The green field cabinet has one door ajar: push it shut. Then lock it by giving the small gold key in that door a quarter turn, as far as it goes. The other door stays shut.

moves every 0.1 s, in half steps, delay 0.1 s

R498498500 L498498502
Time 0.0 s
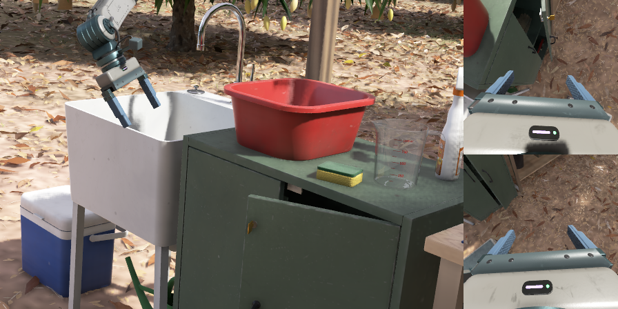C516 R351630529574567500505494400110e242602588 L457611694554584492452523415110e431537784

R498502502 L498502502e500506500
R498512500e502516500 L498512502e500516500
R498530502e500532500 L498528502e500534500
R498546502e502546502 L498546500e490562503
R498562502e503558505 L498562500e473594508
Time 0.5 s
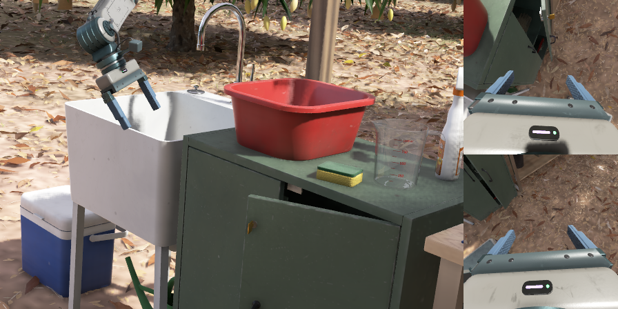C516 R350633529574567500505495400110e242606589 L457614694554584492452523415110e430542784

R498564500e503560505 L498566500e473596508
R498562500e504560503 L498560502e483580504
R498554500e502556500 L498554502e496562501
R500552500e502556500 L498550500e500554500
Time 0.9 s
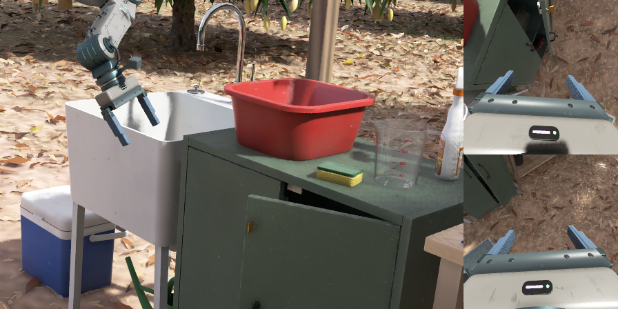C516 R350642529574567500505495400110e243613589 L457623694554584492452523415110e427553785

R500552500e502556500 L498552500e498558500
R498554502e500556500 L498552500e498558500
R498554502e500556500 L498554502e498558500
R498552502e500556500 L498552502e500556500
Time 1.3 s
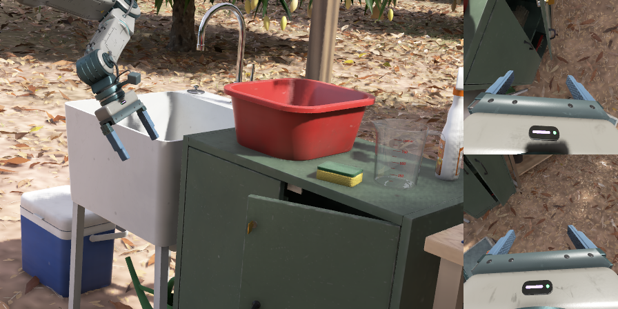C516 R351651529574567500505495400110e243622589 L457632694554584492452523415110e427562785

R498546500e498554498 L498546502e515536496
R498532500e497546493 L498532500e532504490
Le530490490
hold
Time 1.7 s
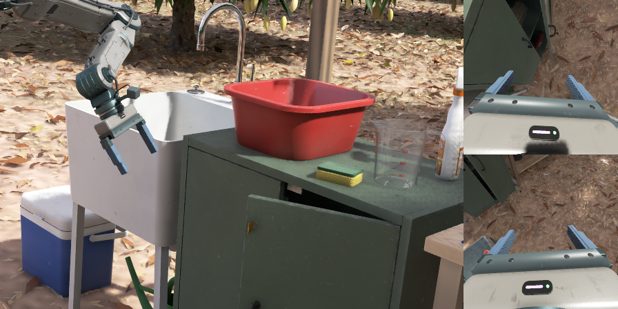C516 R350659529574567500505495400110e243631589 L457640694554584492453523415110e429569785

L498500502
R498500502
hold
hold
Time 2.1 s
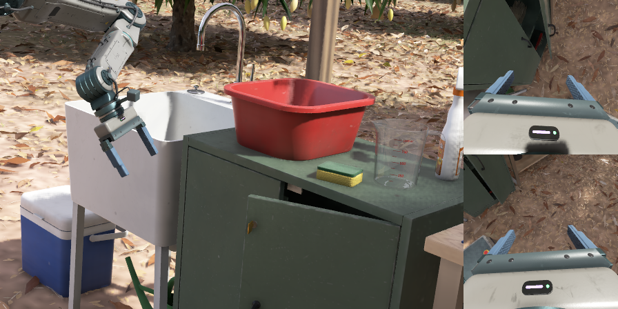C516 R350659529574567500505495400110e242632588 L457641694554584492452523415110e431567784

L512502488492494497460
L526504471481488493460
L548510450467480489460
L566512435458472486500
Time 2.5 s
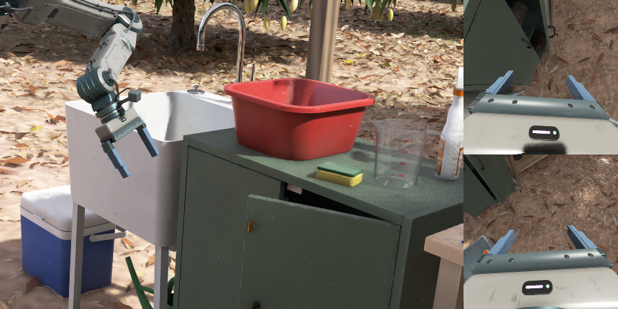C516 R351660529574567500505495400110e242632588 L458641692555583491455520413110e427573785

L582518419454464483460
L592520410454458481460
L601524403460452484464
L608526398466448487500
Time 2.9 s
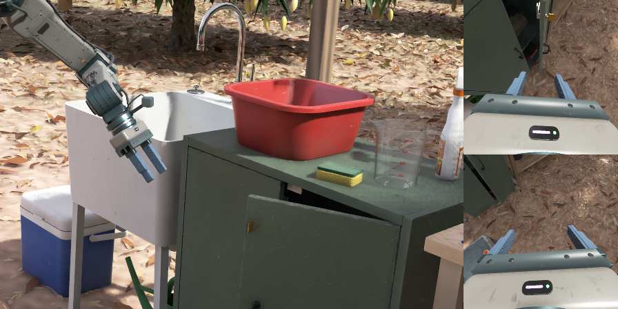C516 R350660529574567500505494400110e242632588 L472645679565574482475499403039e407614771

L612528395473446490500
L614532393479444493500
L616532397486442498500
L618532400494442501500
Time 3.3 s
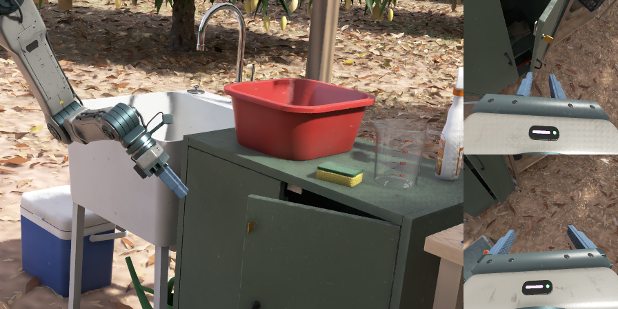C516 R350660529574567500505495400110e242632588 L488649664572569490500485401034e402634744

L619532404500444502500
L622534411504446503500
L627534421508448503500
L633534432512452504500
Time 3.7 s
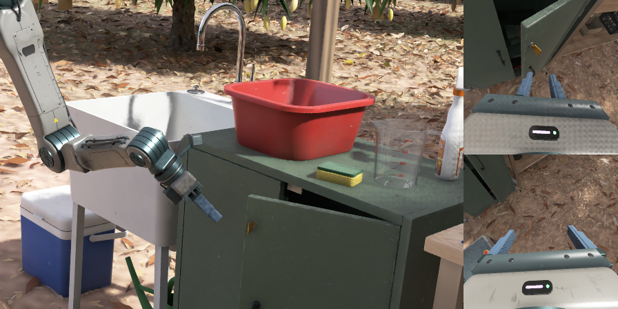C516 R350660528574567500505495400110e242632588 L509656646570570514534484407034e411637698

L633530459514456504500
L629526488516460504500
L611520526516464504500
L589512557518468505500
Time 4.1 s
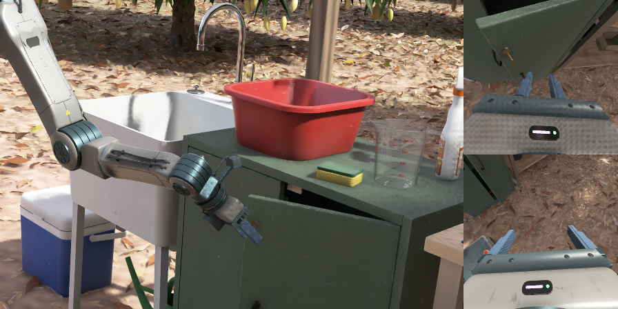C516 R350660528574567500505495400110e242632588 L530661638562570535556492418034e428621675

L564504576514474504500
L543500581512480502500
L531498577
L524498572504494501500
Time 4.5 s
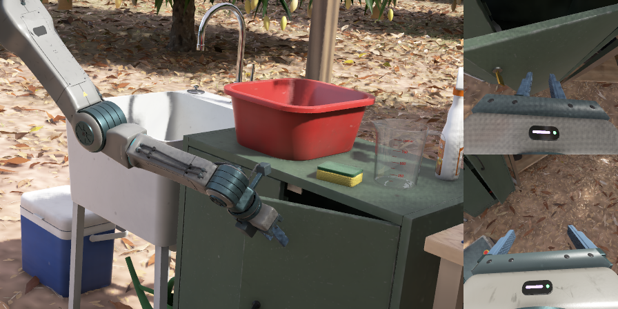C516 R350660529574567500505495400110e242632588 L541663648555567549567499426034e437611673

L525496568
L525496566
L527498565
L530498561
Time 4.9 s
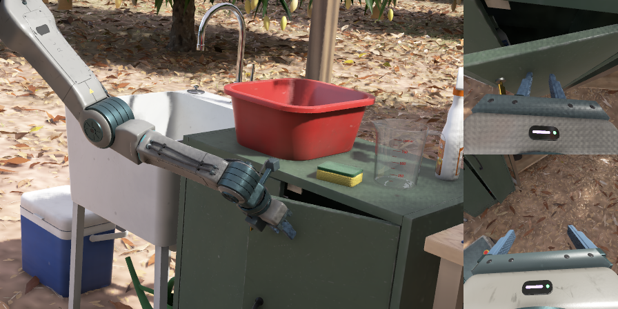C516 R350660529574567500505495400110e242632588 L544663658554567551568500427034e439611677

L530498557
L530496555
L529496549
L530496547
